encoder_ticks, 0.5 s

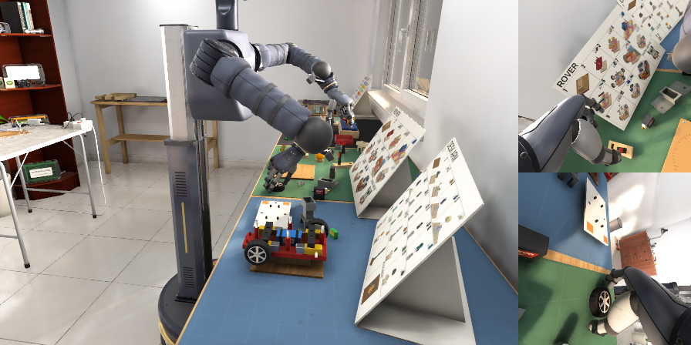R joints 59 16 -100 104 96 -98 -150, 224 -36 768, -35 24 -91, -57 -82 0, 71, tips 15 4 125, 24 90 125, 6 90 125, -10 40 66, -22 39 60. L joints 102 70 -113 134 59 -50 46, 433 200 942, 0 0 -100, -87 50 0, 53, tips 15 0 124, 15 -93 125, 6 -44 74, -10 -40 66, -22 -39 59. Torso joints 680. Base. Camera 359 -1178 1216, -16 93 -33, 99 17 0
2718,2225,910,3233,3146,931,345,71,15,4,125,24,90,125,6,90,125,-10,40,66,-22,39,60,3204,2845,767,3576,2715,1480,2568,53,15,0,124,15,-93,125,6,-44,74,-10,-40,66,-22,-39,59,680,0,0,2048

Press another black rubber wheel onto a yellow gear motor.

2718,2226,910,3233,3144,932,345,57,15,9,125,23,83,125,6,80,125,-10,40,67,-21,39,60,3204,2846,767,3576,2716,1480,2567,53,15,0,124,15,-93,126,6,-43,74,-10,-41,66,-21,-39,59,679,0,0,2048
